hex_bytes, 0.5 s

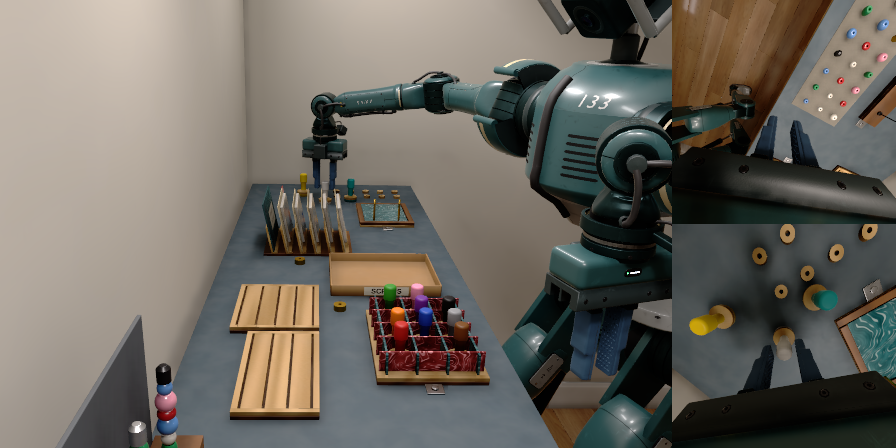R -21 412 1563, 1 100 1, 95 -1 -31, 31. L 263 314 522, -1 100 0, -95 -1 -31, 20. Base. Camera 466, 1 32 95, 100 -2 0

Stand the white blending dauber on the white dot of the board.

8067FF804800800800E2A800800800800800800D12800800800
